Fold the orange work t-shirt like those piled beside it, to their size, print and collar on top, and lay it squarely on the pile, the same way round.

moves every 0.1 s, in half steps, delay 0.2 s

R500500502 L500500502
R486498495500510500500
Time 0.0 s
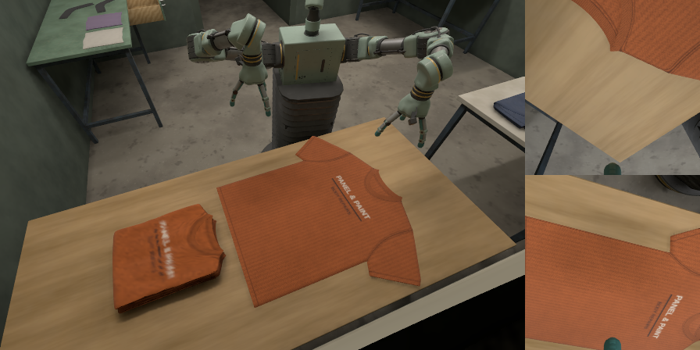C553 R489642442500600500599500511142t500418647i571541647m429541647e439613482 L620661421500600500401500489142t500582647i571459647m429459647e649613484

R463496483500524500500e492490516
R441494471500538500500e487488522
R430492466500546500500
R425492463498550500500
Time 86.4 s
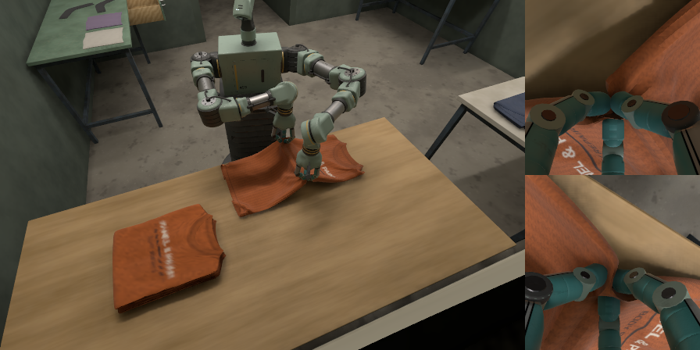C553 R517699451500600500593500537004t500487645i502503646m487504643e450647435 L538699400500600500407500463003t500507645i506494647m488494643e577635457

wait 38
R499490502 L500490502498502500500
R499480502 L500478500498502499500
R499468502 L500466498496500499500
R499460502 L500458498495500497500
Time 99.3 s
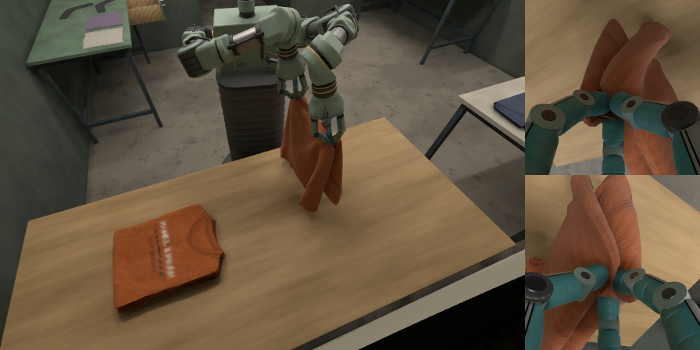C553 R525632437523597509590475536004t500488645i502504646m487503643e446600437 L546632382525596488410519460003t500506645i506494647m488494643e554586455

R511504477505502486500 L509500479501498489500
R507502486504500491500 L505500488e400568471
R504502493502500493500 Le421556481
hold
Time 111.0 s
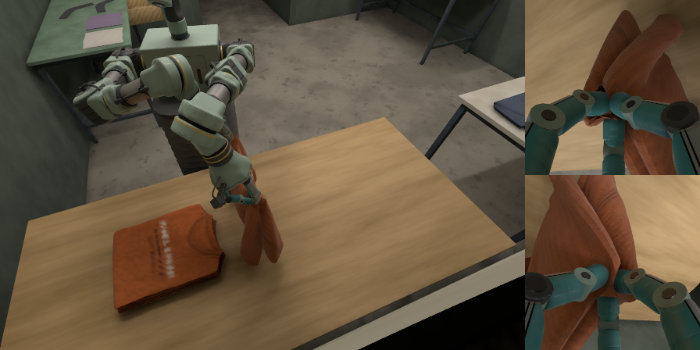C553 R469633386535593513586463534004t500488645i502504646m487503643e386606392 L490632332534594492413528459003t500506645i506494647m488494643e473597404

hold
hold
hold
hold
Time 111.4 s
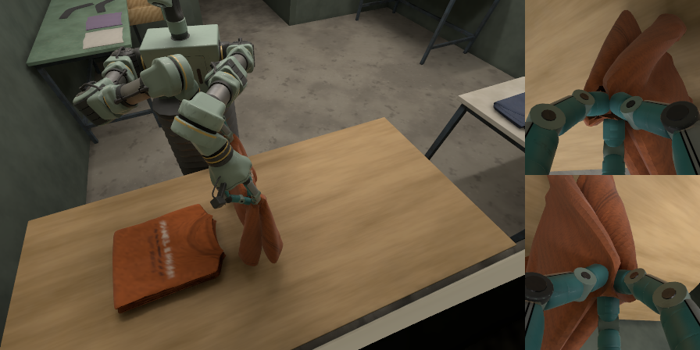C553 R469633386535593513586463534004t500488645i502504646m487503643e386606392 L490632332534594492413528459003t500506645i506494647m488494643e473597404

hold
hold
hold
hold
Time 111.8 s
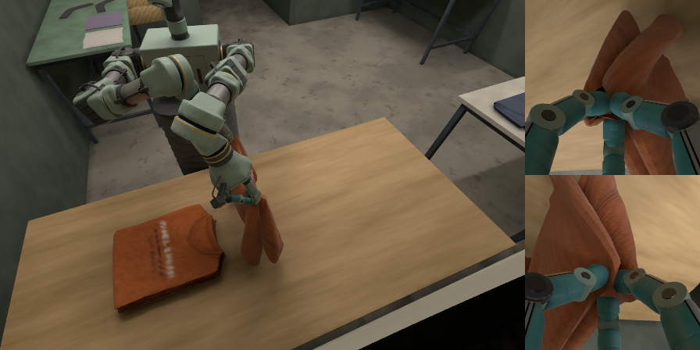C553 R469633386535593513586463534004t500488645i502504646m487503643e386606392 L490632332534594492413528459003t500506645i506494647m488494643e473597404

hold
hold
hold
B499502500
B498508500
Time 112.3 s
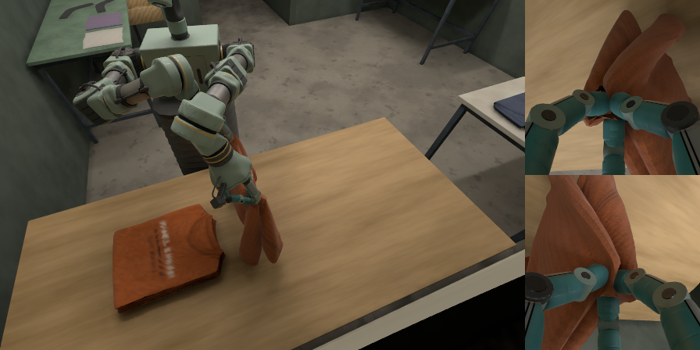C553 R469633386535593513586463534004t500488645i502504646m487503643e386606392 L490632332534594492413528459003t500506645i506494647m488494643e473597404

B495517500
B493527500
B490535501
B488543501
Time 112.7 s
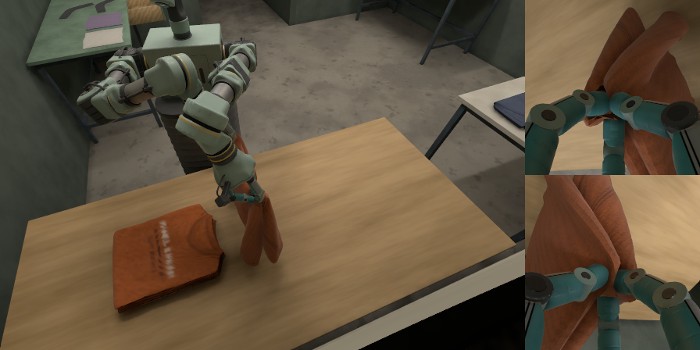C553 R473633388535593514586462534004t500488645i502504646m487503643e389606393 L494632333534594492413529460003t500506645i506494647m488494643e476597405

B486550501
B485555501
B483559501
B482563501
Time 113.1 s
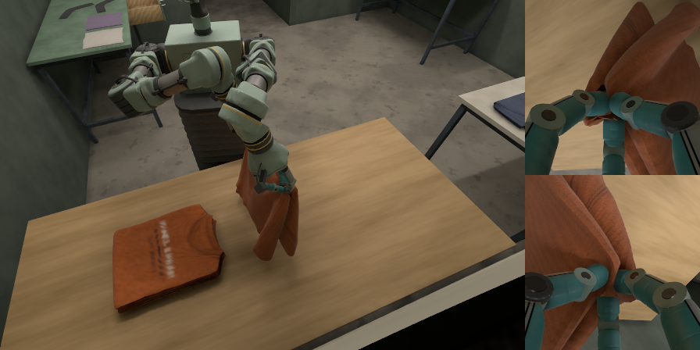C553 R492633396535593514586462534004t500488645i502504646m487503643e406606400 L514632341534594492413528459003t500506645i506494647m488494643e494597412

B482565501
B482565501
B482564501
B482562501
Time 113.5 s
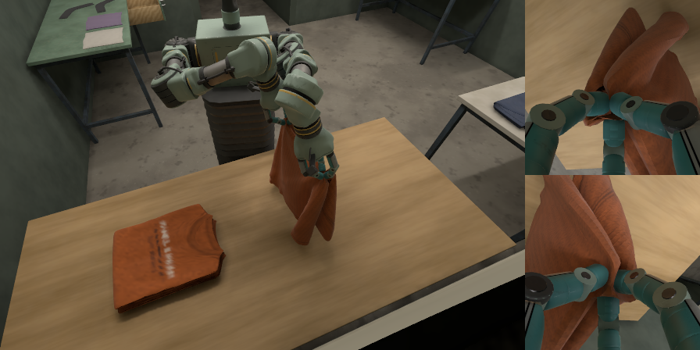C553 R519633407535593514586463534004t500488645i502504646m487503643e432606410 L541632352534594492413528459003t500506645i506494647m488494643e519597423

B483559501
B485554501
B487548501
B488541501
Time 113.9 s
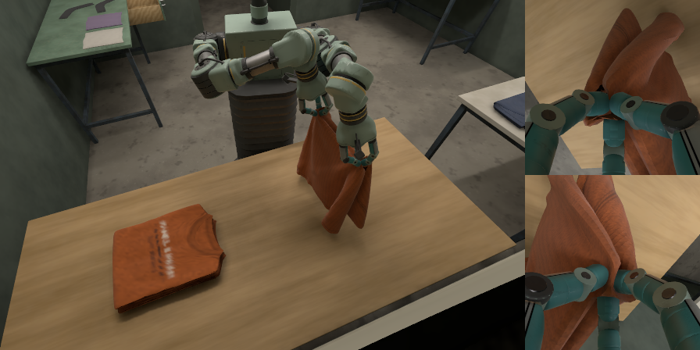C553 R545633417535593514586463535004t500488645i502504646m487503643e458606421 L566632363534594492413528459003t500506645i506494647m488494643e545597434

B491533501
B493524501
B496515500
B498507500
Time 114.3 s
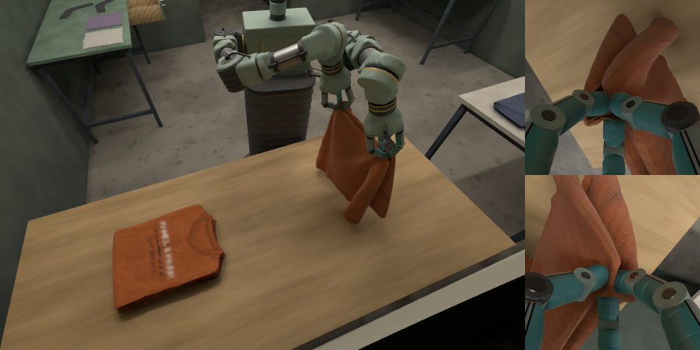C553 R561633424535593514586463535004t500488645i502504646m487503643e476606428 L583632370534594492413528458003t500506645i506494647m488494643e563597441

hold
hold
hold
hold
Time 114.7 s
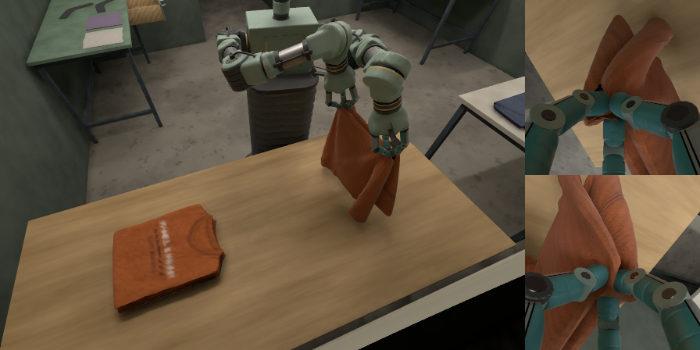C553 R563633425535593514586463535004t500488645i502504646m487503643e480606429 L585632370534594492413528458003t500506645i506494647m488494643e567597443

R501500504
hold
hold
hold
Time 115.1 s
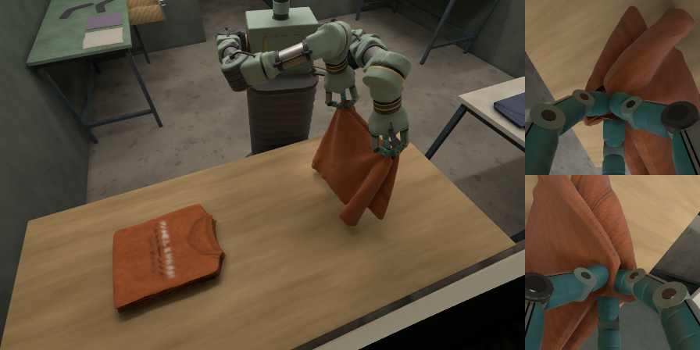C553 R563633425535593514586463535004t500488645i502504646m487503643e480606429 L585632371534594492413528458003t500506645i506494647m488494643e567597443

hold
hold
hold
hold
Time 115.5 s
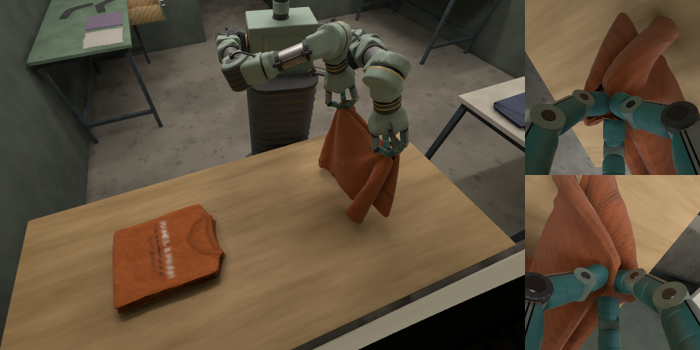C553 R563633425535593514586463535004t500488645i502504646m487503643e480606429 L585632371534594492413528458003t500506645i506494647m488494643e567597443

hold
hold
hold
hold
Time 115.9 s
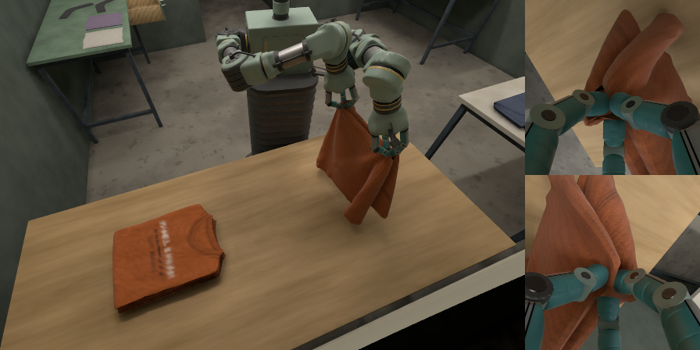C553 R563633425535593514586463535004t500488645i502504646m487503643e480606429 L585632371534594492413528458003t500506645i506494647m488494643e567597443

hold
hold
hold
hold
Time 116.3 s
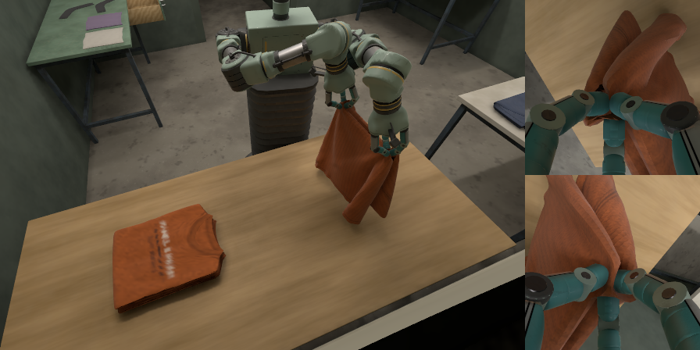C553 R563633425535593514586463535004t500488645i502504646m487503643e480606429 L585632371534594492413528458003t500506645i506494647m488494643e567597443

hold
hold
hold
hold
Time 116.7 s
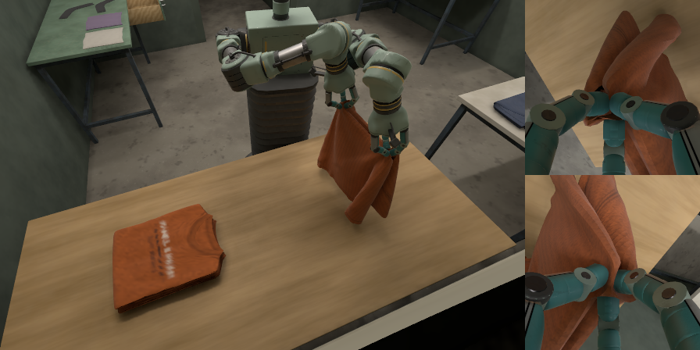C553 R563633425535593514586463535004t500488645i502504646m487503643e480606429 L585632371534594492413528458003t500506645i506494647m488494643e567597443

hold
hold
hold
hold
